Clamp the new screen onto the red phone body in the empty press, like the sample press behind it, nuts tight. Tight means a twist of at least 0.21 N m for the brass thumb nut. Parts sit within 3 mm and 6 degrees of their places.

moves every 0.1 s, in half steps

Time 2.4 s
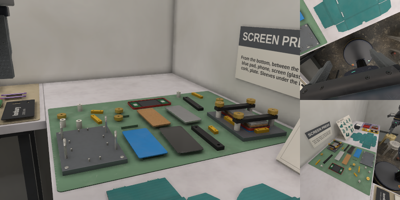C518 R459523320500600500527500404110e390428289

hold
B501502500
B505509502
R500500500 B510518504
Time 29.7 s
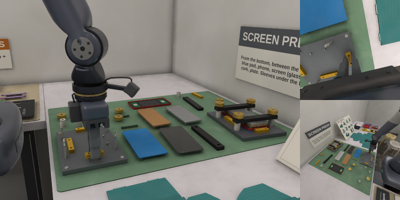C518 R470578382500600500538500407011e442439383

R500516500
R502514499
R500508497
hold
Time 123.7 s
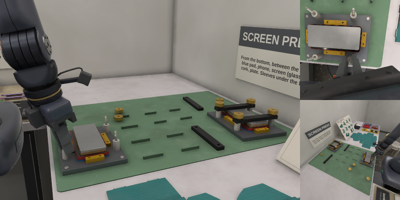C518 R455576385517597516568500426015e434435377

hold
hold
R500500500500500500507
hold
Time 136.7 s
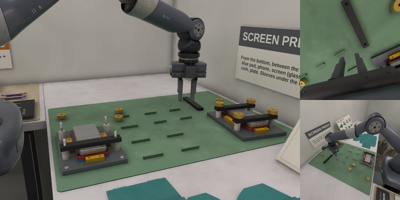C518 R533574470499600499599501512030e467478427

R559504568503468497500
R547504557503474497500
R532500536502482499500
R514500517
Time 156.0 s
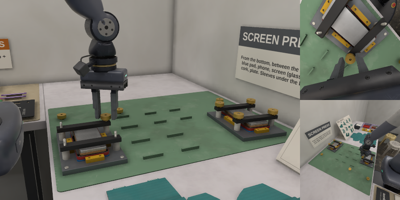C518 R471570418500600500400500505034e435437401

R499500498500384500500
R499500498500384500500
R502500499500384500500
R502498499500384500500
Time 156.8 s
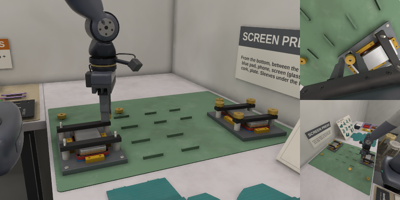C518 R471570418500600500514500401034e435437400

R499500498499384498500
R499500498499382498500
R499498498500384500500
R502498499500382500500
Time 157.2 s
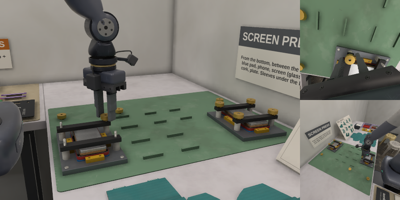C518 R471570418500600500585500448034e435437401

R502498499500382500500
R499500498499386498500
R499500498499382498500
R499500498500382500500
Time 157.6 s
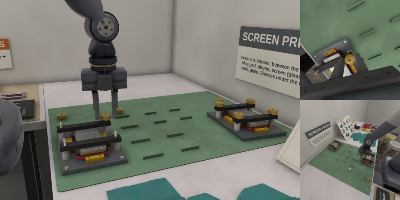C518 R471570418500600500594500534034e435437401

R500500500500384500500
R500500500500382500500
R500498500499384498500
R499498498499386498500
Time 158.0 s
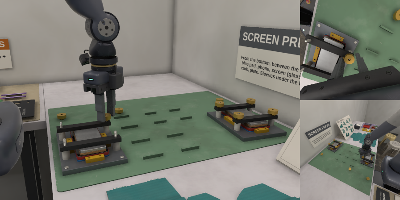C518 R471570418500600500544500590034e435437401

R499500498500400500489
R500500497500482500500
R500500497500568500500
R500498500500608500500
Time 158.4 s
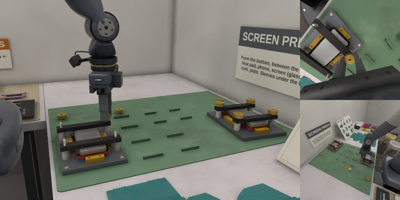C518 R471570418500600500518500598026e435437401

R500498500500618500500
R500498500502616499500
R500498500502616499500
R500498500501618502500
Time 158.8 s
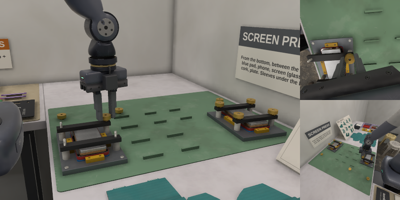C518 R471570418500600500588500548026e435437401

R501498502501614502500
R501500502502616499500
R501500502502618499500
R501500502500616500500
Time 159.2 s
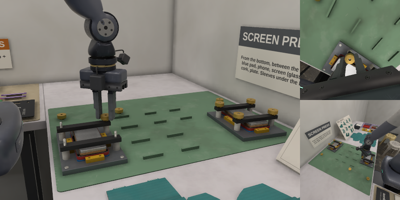C518 R471570418500600500593500462026e435437401

R504500502500616500500
R504500502502618499500
R504500502502618499500
R504500502502616499500
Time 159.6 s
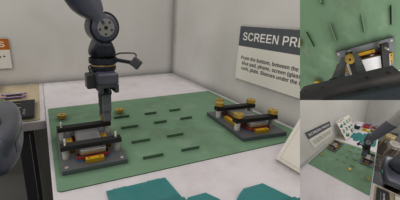C518 R471570418499600500530500404026e435437401

R504500499502616499500
R504500499502616499500
R504500499502618499500
R504500499500616497500
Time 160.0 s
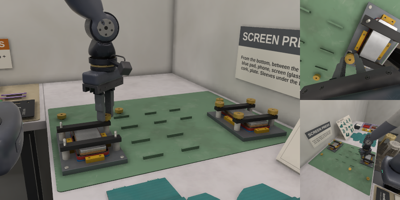C518 R471570418499600500445500416026e435437401

R504500499499618498500
R503500497502618499500
R503500497502618499500
R503500497500614500500
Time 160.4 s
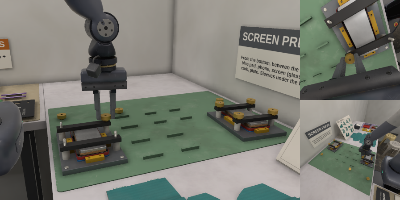C518 R471570418500600500401500489026e435437401

R503500497500618500500
R503500497500616500500
R502500496500608500500
R500500497500568500500
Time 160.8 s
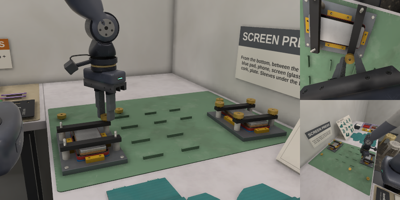C518 R471570418500600500428500569026e435437401

hold
hold
hold
R500500497500450500509
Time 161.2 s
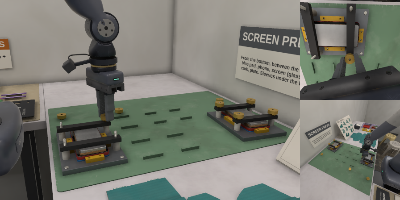C518 R471570418500600500435500576026e435437401

R500500497500402500500
R502498499499384498500
R500498500499384498500
R499500498500382500500
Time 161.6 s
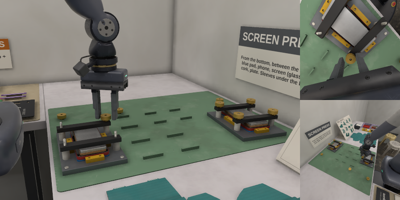C518 R472570418500600500402500517035e435437401

R499500498500382500500
R499500498500384500500
R500498500500382500500
R500498500500382500500
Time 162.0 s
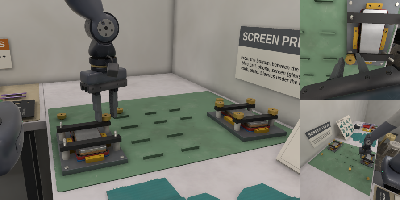C518 R471570418500600500432500427035e435437401

R499500498500384500500
R499500498500384500500
R500500497500384500500
R500498497499382498500
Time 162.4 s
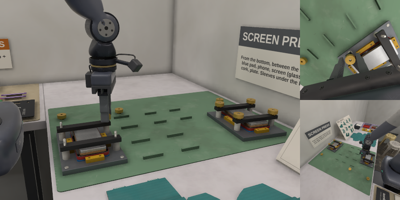C518 R471570418500600500514500401035e435437401

R499500498499382498500
R500500500500384500500
R500500500500384500500
R499498498500384500500
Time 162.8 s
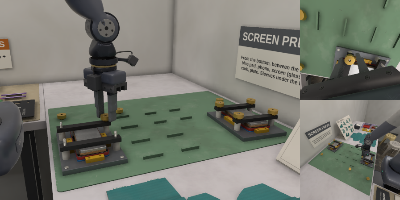C518 R471570418500600500586500448035e435437401

R499498498499382498500
R502500499499382498500
R500500500500384500500
R499500498500384500500
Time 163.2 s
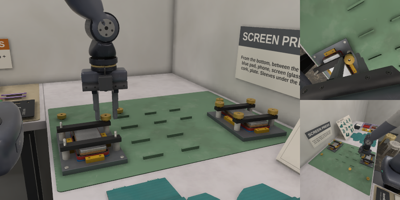C518 R471570418500600500594500533035e435437401

R499498498500382500500
R499498498499382498500
R500500500499382498500
R500500500500384500500
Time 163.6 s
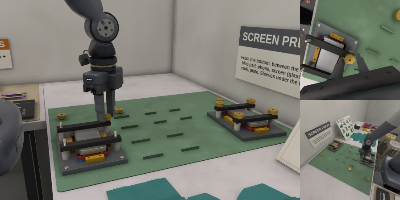C518 R471570418500600500533500594035e435437401

R502500499500400500489
R500498497500482500500
R499498498500570500500
R499498498500608500500
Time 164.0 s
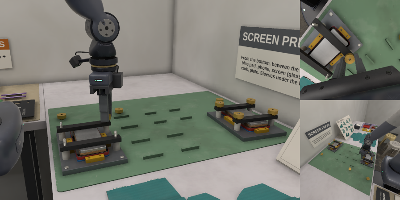C518 R471570418500600500517500599026e435437401

R499500498500618500500
R500500500502616499497
R498500501502618499500
R500500503503618500500
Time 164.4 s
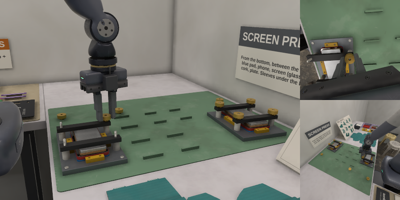C518 R471570418500600500588500548026e435437401

R501500502503616500500
R501500502500616500500
R503500503500618500500
R503500503502616499500
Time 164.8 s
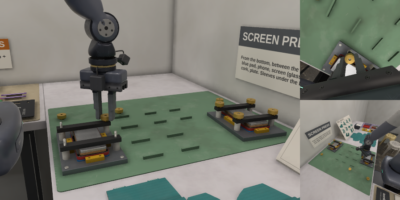C518 R471570418500600499593500463026e435437401

R503500503502616499500
R504500502502618499500
R504500502502616499500
R504500502502616499500
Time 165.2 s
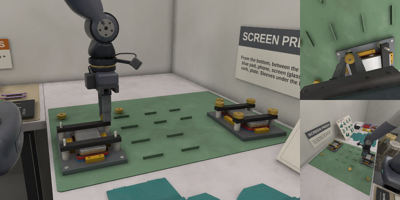C518 R471570418499600499531500405026e435437401

R506500500502618499500
R506500500502616499500
R504500499502616499500
R504500499500614497500
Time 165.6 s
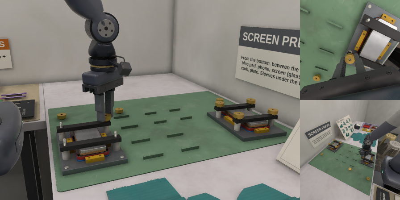C518 R471570418499600500444500417026e435437401

R506500498500614497500
R505500496502614499500
R503500497502616499500
R503500497500618500500
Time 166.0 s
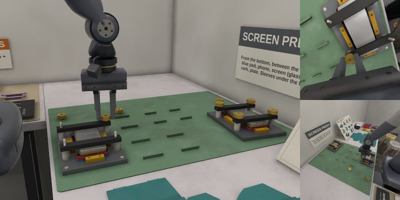C518 R471570418500600501401500490026e435437401

R502500496500618500500
R502500496499616498500
R502500496500600500508
R500500497500518500500
